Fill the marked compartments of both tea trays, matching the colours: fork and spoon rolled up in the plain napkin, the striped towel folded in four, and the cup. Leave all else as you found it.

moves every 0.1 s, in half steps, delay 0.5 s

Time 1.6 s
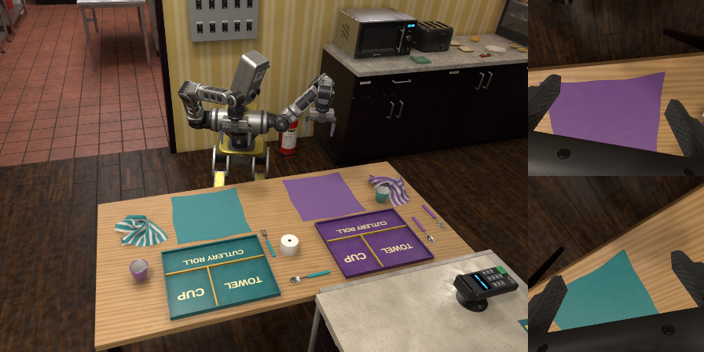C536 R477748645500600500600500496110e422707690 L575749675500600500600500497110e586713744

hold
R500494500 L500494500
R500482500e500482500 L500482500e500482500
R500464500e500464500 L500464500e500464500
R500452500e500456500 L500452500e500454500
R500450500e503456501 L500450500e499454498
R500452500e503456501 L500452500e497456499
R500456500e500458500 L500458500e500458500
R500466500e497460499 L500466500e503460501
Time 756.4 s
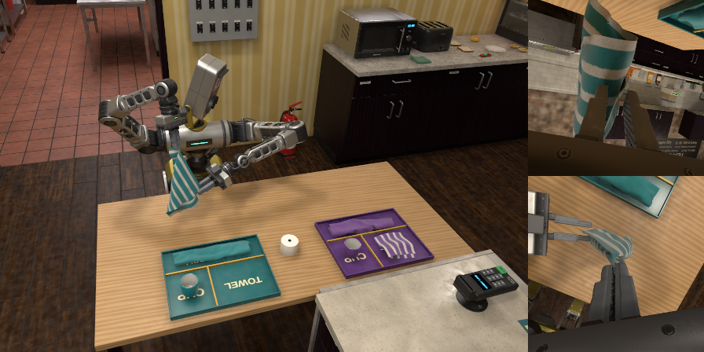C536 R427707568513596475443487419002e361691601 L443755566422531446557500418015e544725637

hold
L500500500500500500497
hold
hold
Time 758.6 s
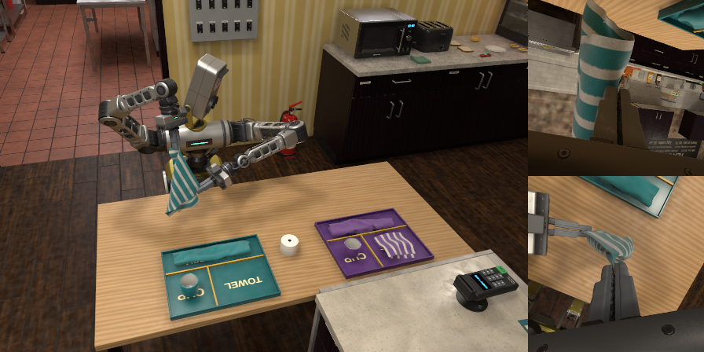C536 R427707568513596475443487419002e361691601 L443755567422532446557500418002e544725637

R502502495505478502500 L533480509507508484500
R503502494504476503500 L534478508507508484500
R503502494503476501500 L534478508510508485500
R503504494504478500500 L534478508509508483500
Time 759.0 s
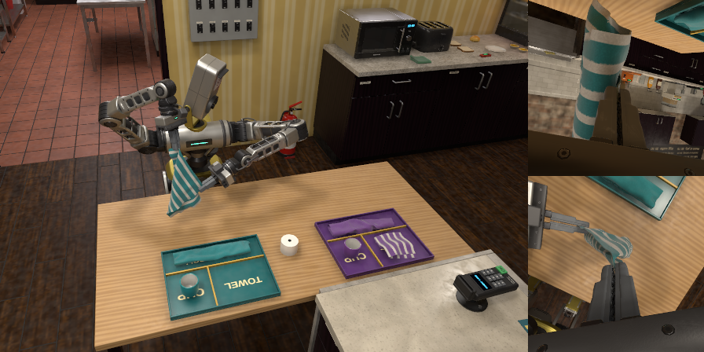C536 R428708567515596478451488414002e361692600 L447753567423538449555500417002e546726640

R503506494505480502500 L533476506510508481500
R506506494504480503500 L533476506512508480500
R506508494504478503500 L532474507511508478500
R503510494504478503500 L532474507510508476500
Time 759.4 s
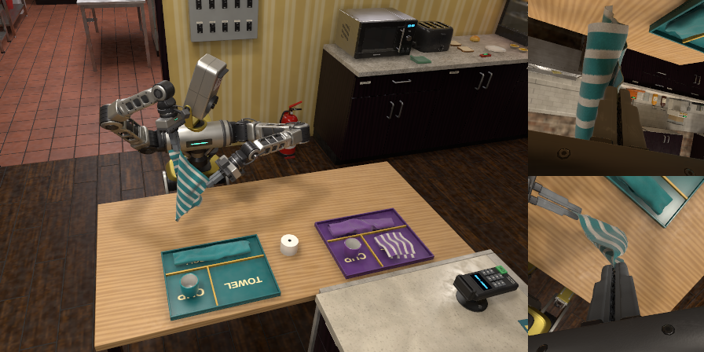C536 R428708566517597485468491406002e362694597 L455747570425551457549500413002e548729642

R503510494504480503500e509498500 L531474506511508475500
R506510494504480503500e508492507 L531474506511508475500
R506508494502480503500 L532472507511508475500
R506512494502480503500 L533474506511506475500e475462493
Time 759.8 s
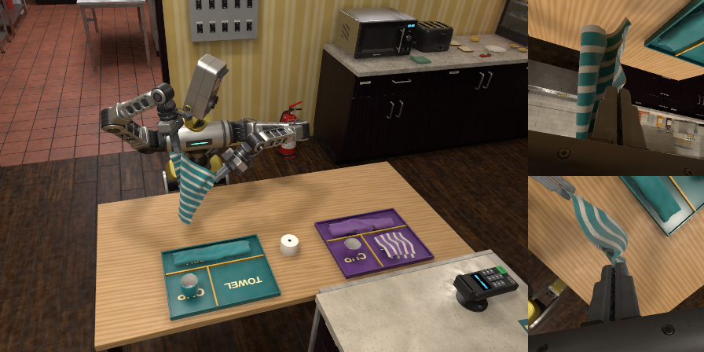C536 R429709565518598490482493402002e365695595 L462742571431563465545499411002e547725642

R506518494504482503500 L532474507510506474500
R508522493502482503500 L531474506509508472500
R508526493503480505500 L531476506511508471500
R510530494503480505500 L532476505511506471500
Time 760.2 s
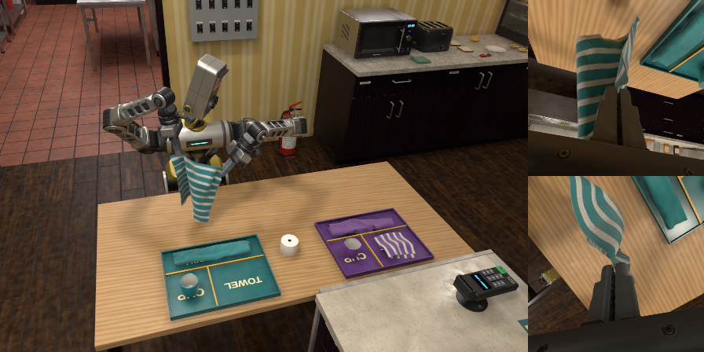C536 R430711563517598495497496400002e367695594 L469736573442577475539500408002e543718640

R510530494502482503500 L531474503508506470500
R509528495502482503500 L528474505508506470500
R507526496502484503500 L525476504509506475500
R505520497501488502500 L520484503507504480500
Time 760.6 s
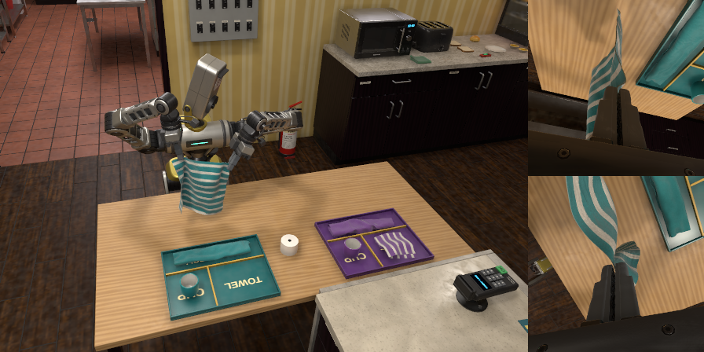C536 R432716562514599500512498401002e369697592 L476731574458589485534500406002e536711637

R505512497501492502500 L513490502504502486500
L507494501e489488501
L503498501
L500500500500500500500
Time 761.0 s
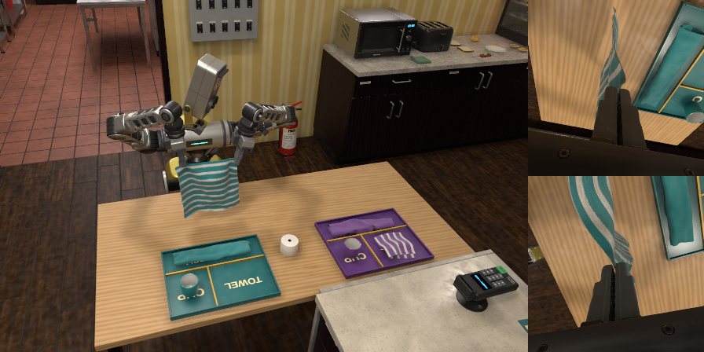C536 R434722561511599503525500403002e370700589 L482725575477597493530500404002e528704634

hold
hold
hold
hold
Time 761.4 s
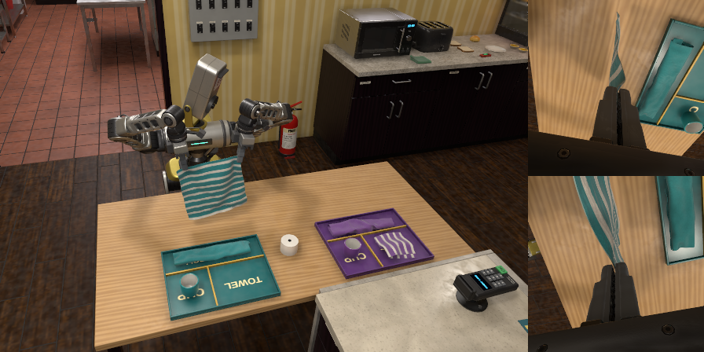C536 R434724560510599504529501404002e371701588 L484724576483598495529500404002e526702634

hold
hold
hold
hold
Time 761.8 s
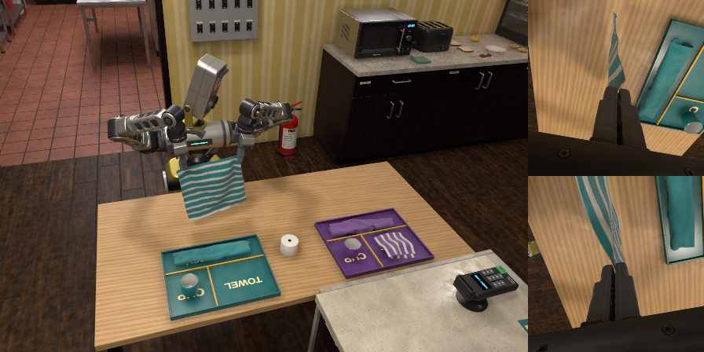C536 R434724560510599504528501404002e371701588 L484724575483598495529500404002e525702634

hold
hold
hold
hold
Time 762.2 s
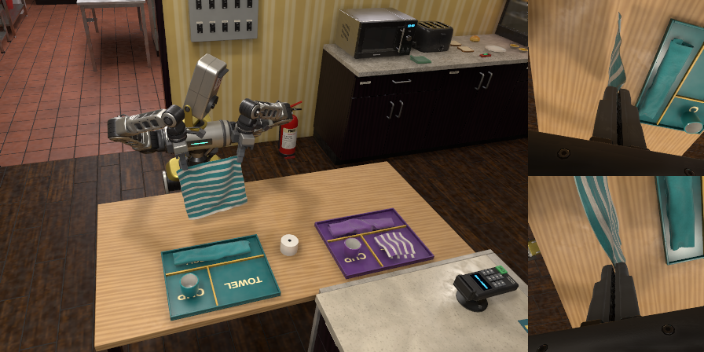C536 R434724560510599504528501404002e371701588 L484724575483598495529500404002e525702634

hold
hold
hold
hold
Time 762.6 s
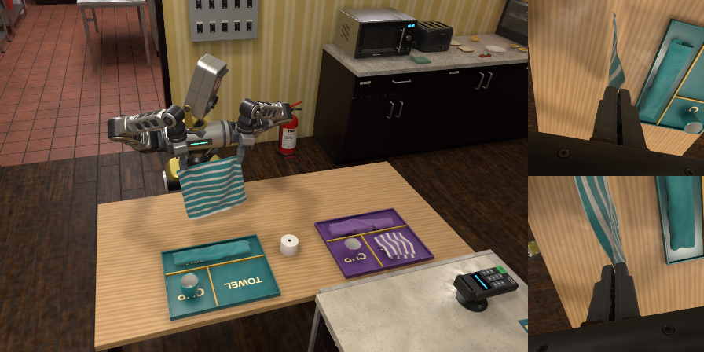C536 R434724560510599504528501404002e371701588 L484724575483598495529500404002e525702634

hold
R501502497498500501500 L503502496
R502504492 L505506493501500497500
R503504485499500503500 L508510486502500495500
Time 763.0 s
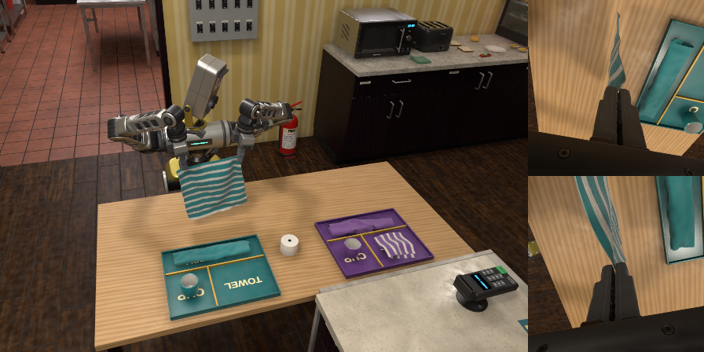C536 R434724560510599504528501404002e371701588 L484724575483598495529500404002e525702634

R504506479499498503500 L510512481502502495500
R505508476497498504500 L512516477503500494500
R506508474497500504500 L514516476503500494500
R506508474498500505500 L513516474501500493500
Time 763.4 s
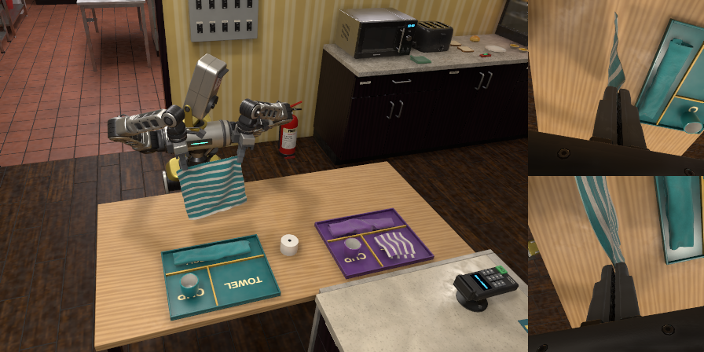C536 R435724559510600503528500404002e372701588 L485725574484599495529500404002e525702634

R506510474 L511516475501500493500
R506514478497500504500 L511518478502500495500
R505516481 L508520482502500495500
R505518484 L506520485502500495500
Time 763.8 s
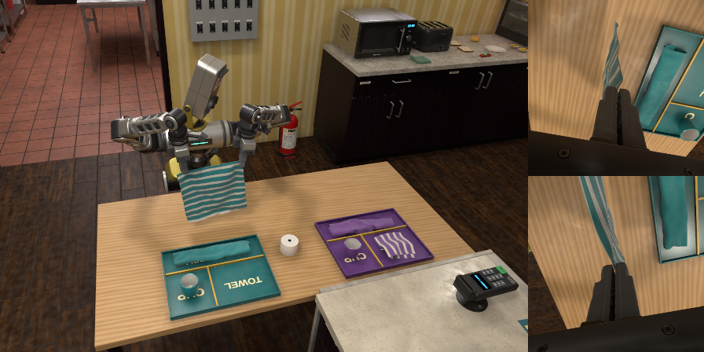C536 R436726555507600502529500404002e376702587 L487728570488599497529501404002e523704630

R502520487499500503500 L503520489
R499522498 L500522500501500497500
R497522511 L499522510e515500510
R494520517 L495520516
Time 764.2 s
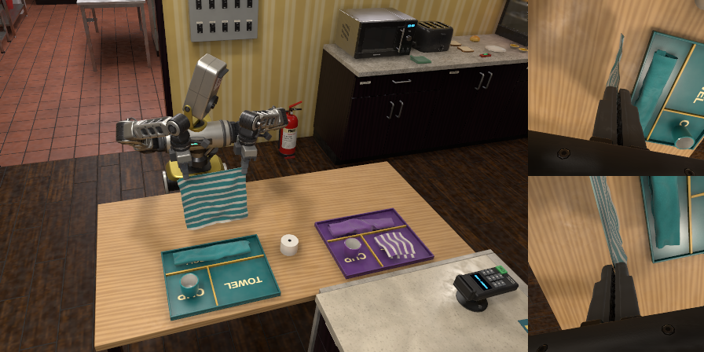C536 R437729549504600501529500404002e380703586 L489732565493600498529500404002e520705627

R493520520 L494520522
R493520525e472498504 L493520525
R492518527500500500500 L492518527500500500500
R490514531497500499500 L493514532497500499500
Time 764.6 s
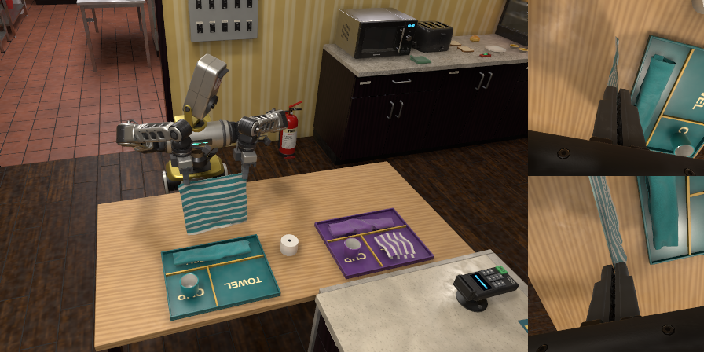C536 R437734550503600500529499404002e378705585 L489737565495600499529500404002e521706627

R489512534 L491512533
R490510535 L490510535
R489510534500500500500 L490510535499500498500
R489510534497500499500 L490510535497502499500e515494523
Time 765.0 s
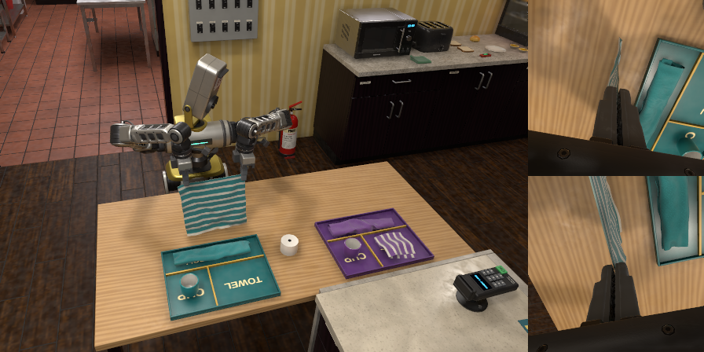C536 R436737554503600500529499404002e372704585 L488741570495600499529500404002e526707630

R490510535 L492510534
R490512535 L491512533497500499500
R491514533497500499500 L491514533
R488516532 L491516533499500498500
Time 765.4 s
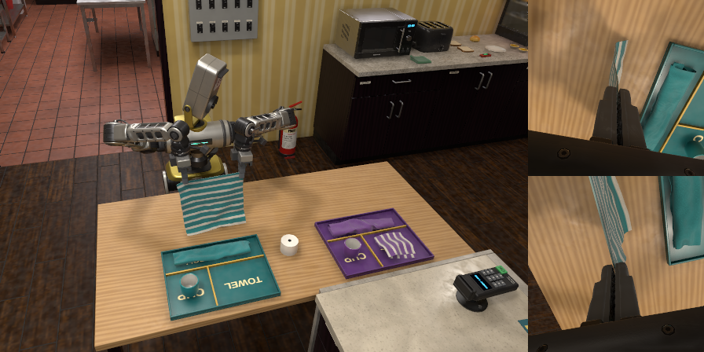C536 R433740562504600499529498404002e366704586 L485743577496600497529498404002e531707634

R490516531496498500500 L491516533497500499500
R490518531e481494511 L492518530496500497500
R491518533496500500500e483494510 L492518530496500497500
R490518531e483498507 L493518532496500497500
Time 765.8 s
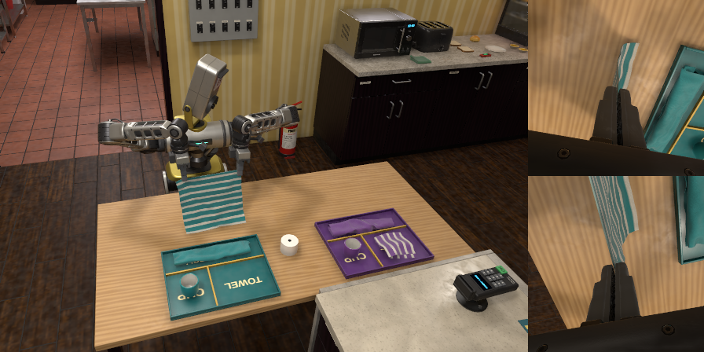C536 R431743569504600497528495404002e360705587 L483746585496600495529496404002e534707639

R490518531496500500500 L493518532496500497500
R490518531496500500500 L492518530
R492518530496500500500 L492518530497500499500
R492520530 L492520530496500497500
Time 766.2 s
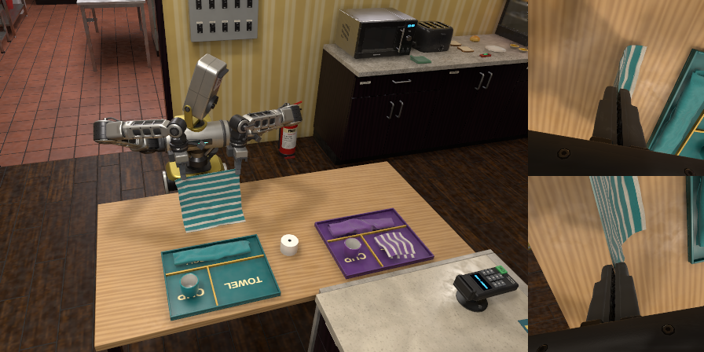C536 R429747577505600493529492405002e356704589 L481750592498600492529493404002e537707642

R491520528497500499500 L493520529e503496514
R492520527497500499500 L492522527497500499500
R492522527497500499500 L492522527497500499500
R492522527496500500500 L492522527497500499500
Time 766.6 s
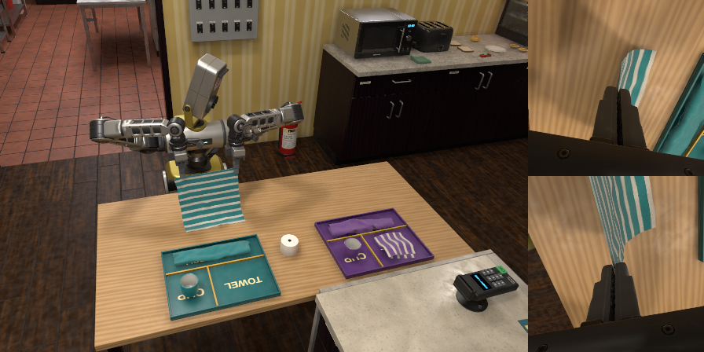C536 R427751583505599490529489405002e353704591 L479754598499599489529490405002e539707644

R491522525 L491522525497502499500
R491522525497500499500 L493522525496502500500
R491522525496500497500 L493522525496500497500
R491520525 L493520525496500497500
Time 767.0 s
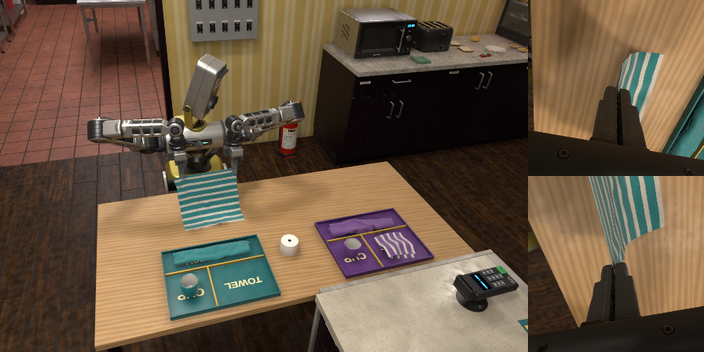C536 R425756590505599488528487405002e350705592 L477759605500599487529487405002e540707647

R492520523497500499500e497494506 L493520525497500499500
R495516516e498492505 L496514518
R497510511 L497508511
R498504505 L500504504
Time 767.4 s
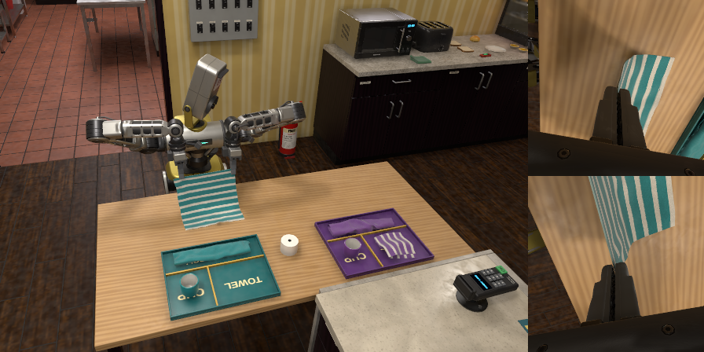C536 R423760595506599485528484405002e349705592 L476763610501599484528485405002e541708648

L501502502499500498500
hold
hold
L500500500
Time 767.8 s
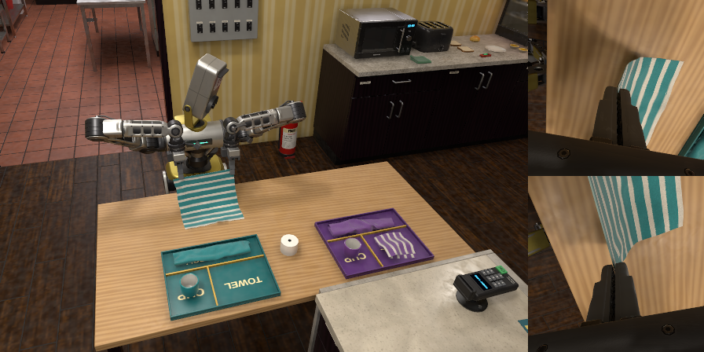C536 R422764599507598484528483406002e348704593 L475766614501599483528483406002e541707649

hold
R499502498501500502500 L501504497503500501500
R500506496504500503500 L501508497505500502500
R502512492510498506500 L503516496513500502500
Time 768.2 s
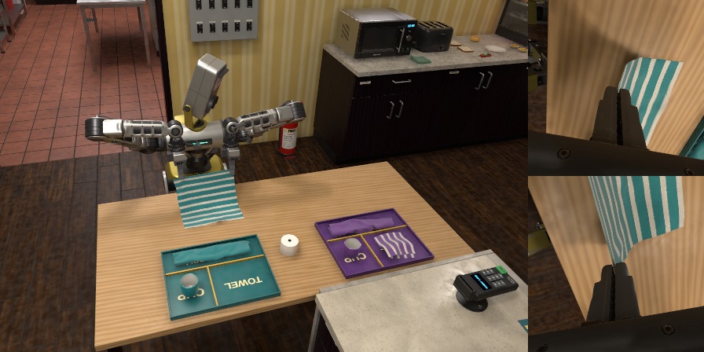C536 R422764599507598484528483406002e348704593 L475767614502598483528483406002e541707649

R504516491516498507500 L503520494517500502500
R505520488517500506500 L506522490519500501500
R506518485517500506500 L505520488519500501500
R507514480520500507500 L506516485520500503500e496512481
R508510477520500507500 L508512482519500505500e497514483
R509508475519500505500 L509508479520500507500e499518482
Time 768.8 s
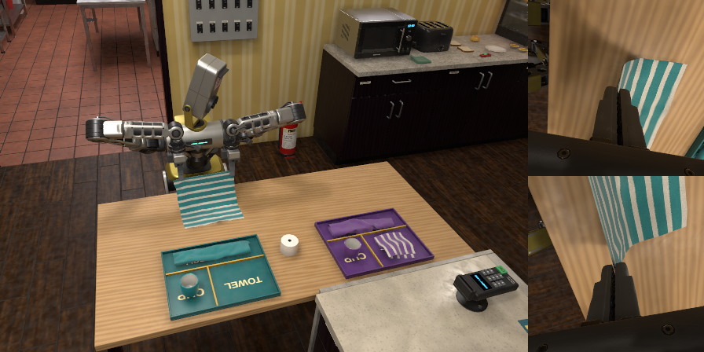C536 R423765598504599489529489405002e350706591 L475769613501599489528490405002e541710646

R510506474519500505500 L508506477522500506500
R508506473520500507500 L509506475519500505500
R509506472520500507500 L510506476519500505500
R510508474519500505500 L509506479519500505500
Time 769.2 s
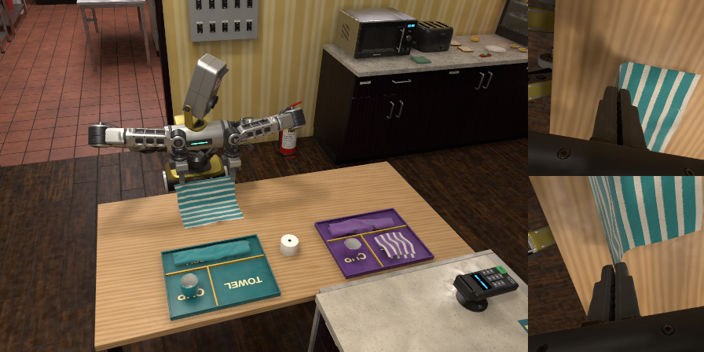C536 R424769594499600504529504404002e353710586 L476773610499600504528504404002e540713641

R509508475519500505500 L508506477519500505500
R509510475519500505500 L508510477519500505500
R509514475516500505500 L508514477516500505500
R509518475516500505500 L509516479516500505500
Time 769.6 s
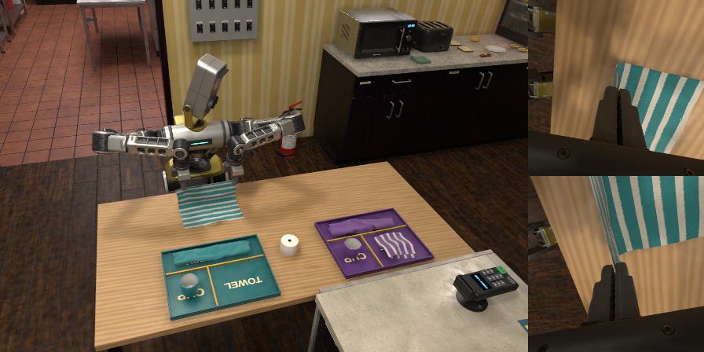C536 R426770588493598521528522407002e358714582 L478775605493598521528522407002e540717636

R507518475515500506500 L507516480516500505500
R507518475515500506500 L508516477515500503500
R508516477516500505500 L508516477515500503500e483514478
R510516476516500505500e531518490 L507516480516500505500e483514478
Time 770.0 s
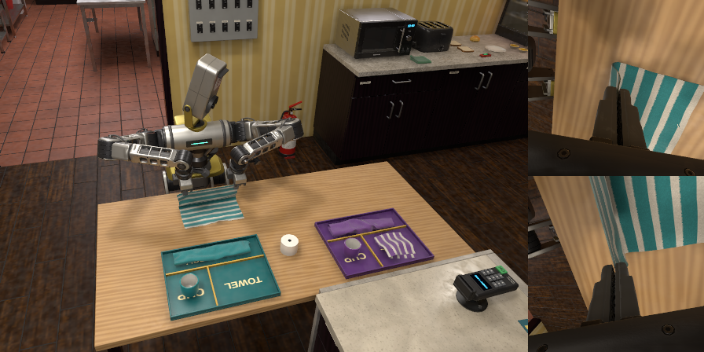C536 R428772583490594533527534410002e364718578 L480776600490594533527535410002e538721631

R509518475515500506500e534518490 L509516479516500505500
R508518477514500504500e532518491 L507516480514500504500
R506518478514500504500 L505516481514500504500
R506518483512500505500 L506516485511500503500
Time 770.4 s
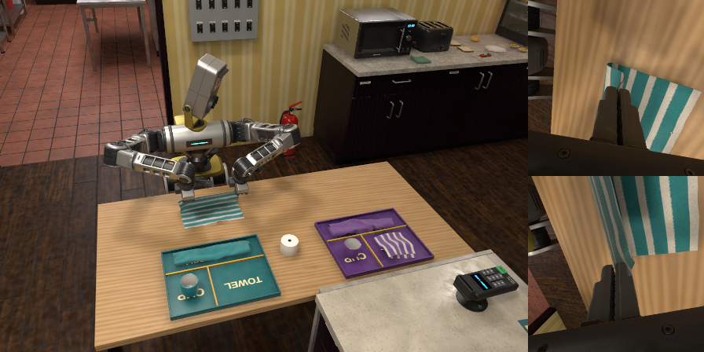C536 R430776577486588545526547416002e370724575 L482780595486588546525548416002e535725626

R506520485511500503500 L505516488511500503500
R505520488508500502500 L506516490510500501500
R503522489508500502500 L504516491508500502500
R503522489508500502500 L504516491508500502500
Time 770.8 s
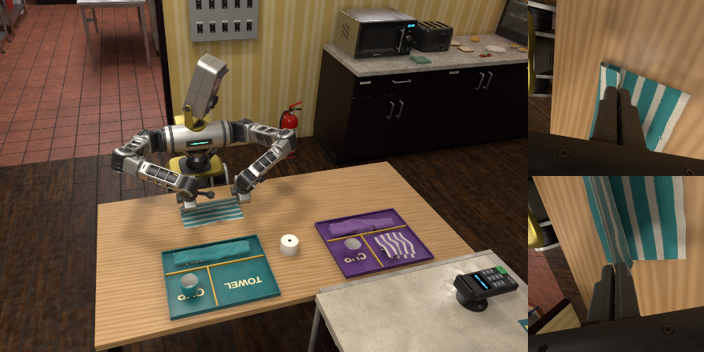C536 R432780572484583554524556421002e377728573 L483783591484583554524557421002e531730621

R504520486508498502500 L503516489508500502500
R504520486508500502500 L504516491508500502500
R505522488508500502500 L502516492508500502500
R503522489509500504500 L504514491508500502500
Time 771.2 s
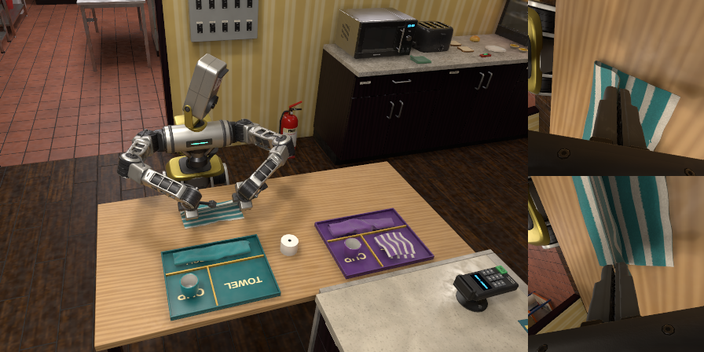C536 R433784569482578560523563425002e382733572 L484787588482578561522563426002e528734617

R503520489509500504500 L504514491508500502500
R503520489508500502500e531514503 L504516491508500502500
R503518489505500502500e536504503 L502514492508500502500
R502512492504498503500e529498507 L502510495
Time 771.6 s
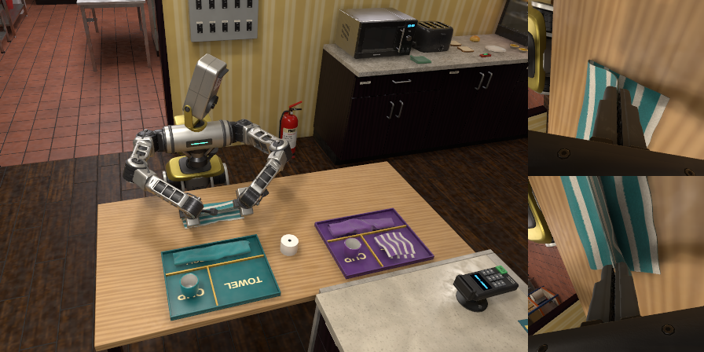C536 R434789566481573565522568430002e387738572 L485791586480573566521569430002e525738615

R503508496e521498504 L503506496503500501500
R501504497e509496504
hold
L500500500
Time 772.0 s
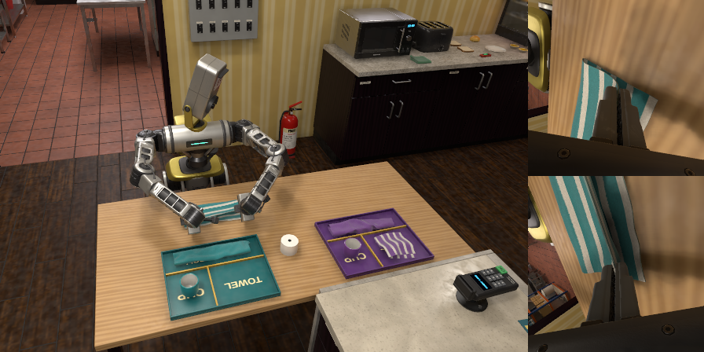C536 R435793564479569570520573434002e394741572 L486794584479569570520573434002e522742612

R500500500502500499500
hold
hold
R498500501501500502512 L500500500500500500512
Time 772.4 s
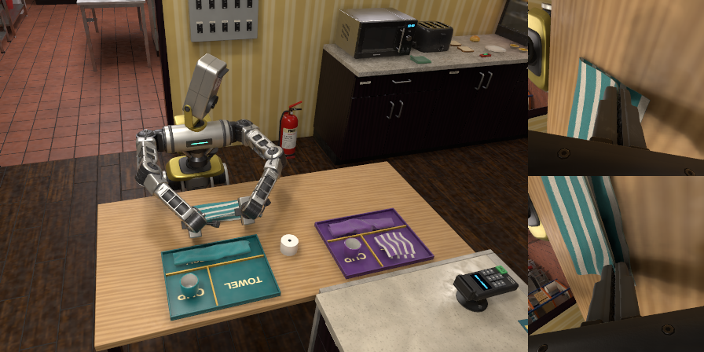C536 R435795563478568570520574435002e397741573 L486795584478567571519574436002e521743611

hold
hold
hold
hold
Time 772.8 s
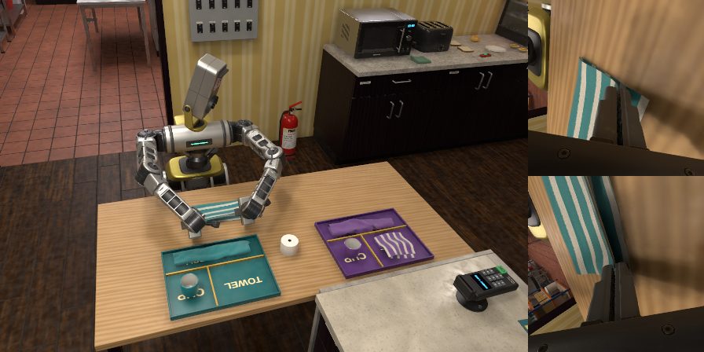C536 R435795563479567571520574436002e397741573 L486795584478567571519574436002e521743611

hold
hold
hold
R502498499499500498500 L501496497
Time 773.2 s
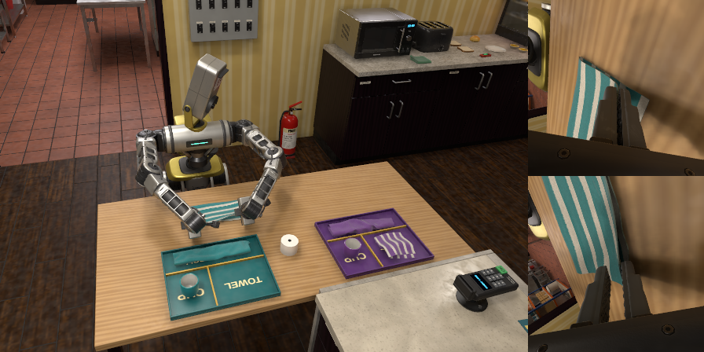C536 R435795563478567571520574436014e397741573 L486795584478567571519574436005e521743611

R503496496497500499500 L502494495
R502492495496502500500 L503490489e484484493
R502490492495502498500 L506486483e476478490
R503488489495500498500 L505482481e470474487
R502488487495500498500 L505482481497500499500e469468490
